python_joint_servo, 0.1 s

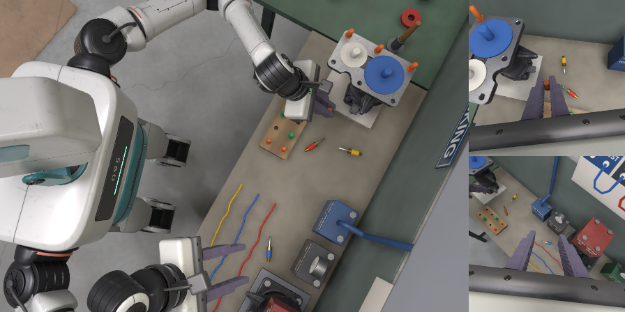R joints 114 41 -61 119 -85 102 62, 419 -120 408, 57 19 -80, 31 -95 0, 46. L joints 58 50 -47 115 -132 91 49, 569 260 175, 61 2 -79, 3 -100 0, 12. Torso joints 335. Base. Camera 390 -13 1135, -3 11 -99, 98 21 0
right.servo_j([1.996, 0.716, -1.067, 2.072, -1.477, 1.788, 1.085])
right.gripper.move(0.046)
left.servo_j([1.020, 0.872, -0.813, 2.004, -2.306, 1.586, 0.862])
left.gripper.move(0.012)
torso.move(0.335)
base.move(0.000, 0.000, 0.000)

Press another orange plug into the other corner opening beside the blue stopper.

right.servo_j([1.996, 0.717, -1.067, 2.072, -1.476, 1.787, 1.084])
left.servo_j([1.115, 0.804, -0.812, 1.828, -2.301, 1.588, 0.775])
left.gripper.move(0.000)
